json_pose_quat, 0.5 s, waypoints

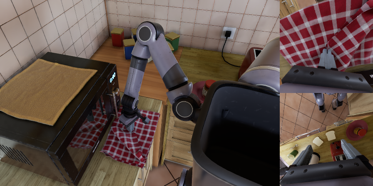R 374 -124 401, 0 0 -100, 0 100 0, 94. L 48 500 19, 1 5 -100, -95 30 1, 2. Camera -461 181 844, 64 33 -69, 44 -90 -2
{"right": {"position": [0.374, -0.124, 0.401], "rotation": [0.000, 0.000, -1.000, 0.000], "gripper": 0.094}, "left": {"position": [0.048, 0.500, 0.019], "rotation": [0.017, -0.590, 0.807, 0.019], "gripper": 0.002}}

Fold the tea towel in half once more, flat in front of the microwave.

{"right": {"position": [0.375, -0.123, 0.402]}, "left": {"position": [-0.001, 0.510, 0.059], "rotation": [0.016, -0.592, 0.806, 0.019], "gripper": 0.000}}
